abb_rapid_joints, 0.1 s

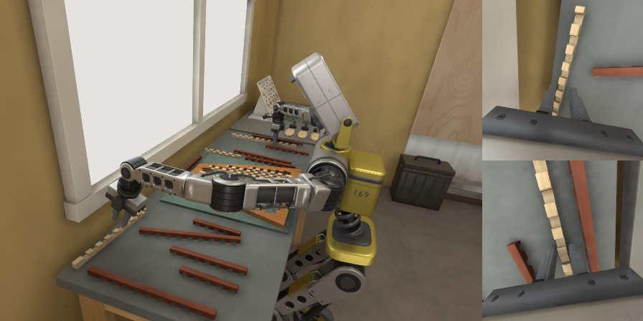R joints 101 78 -110 48 -83 85 -32, 367 -675 20, 0 -1 -100, 2 -100 1, 25. L joints 100 43 -107 54 -80 67 -83, 637 378 67, 34 -2 -94, -94 5 -34, 25. Torso joints 327. Base. Camera 73 1024 670, 25 -87 -42, -95 -31 8
T_ROB_R: MoveAbsJ [101.2,77.9,-109.7,47.7,-82.6,85.0,-31.9], vmax, fine, tool0;
T_ROB_R: g_MoveTo 25.4;
T_ROB_L: MoveAbsJ [100.1,42.8,-106.6,53.6,-80.5,66.7,-83.5], vmax, fine, tool0;
T_ROB_L: g_MoveTo 25.4;
Set_torso [327.4];
Set_base [0.0,0.0,0.0];

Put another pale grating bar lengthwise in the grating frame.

T_ROB_R: MoveAbsJ [100.9,77.9,-109.7,47.6,-82.4,84.6,-31.9], vmax, fine, tool0;
Set_base [-0.3,0.0,0.0];
